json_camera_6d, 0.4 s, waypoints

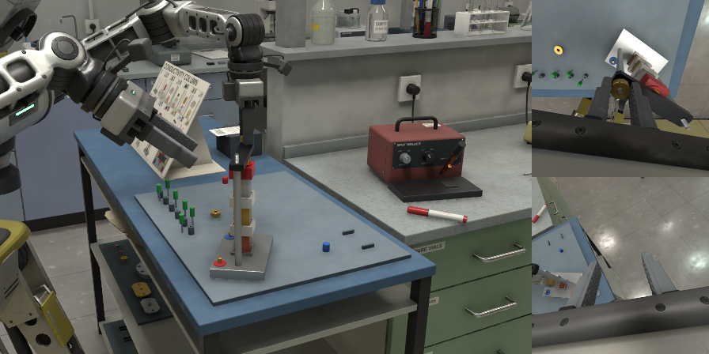R -111 -37 866, 78 55 29, 11 34 -93, 55. L -39 -82 1235, 0 94 34, 22 33 -92, 24. Base. Camera 607, 0 -94 -34
{"right": {"position": [-0.111, -0.037, 0.866], "rotation": [0.616, -0.761, -0.205, 0.107, 0.339, -0.935], "gripper": 0.055}, "left": {"position": [-0.039, -0.082, 1.235], "rotation": [0.975, -0.080, 0.207, 0.222, 0.333, -0.917], "gripper": 0.024}, "base": [0.000, 0.000, 0.000]}

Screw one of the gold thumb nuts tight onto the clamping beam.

{"right": {"position": [-0.110, -0.037, 0.866], "rotation": [0.616, -0.760, -0.205, 0.106, 0.338, -0.935], "gripper": 0.055}, "left": {"position": [-0.039, -0.083, 1.235], "rotation": [0.995, 0.030, -0.091, -0.096, 0.339, -0.936], "gripper": 0.019}, "base": [0.000, 0.000, 0.000]}
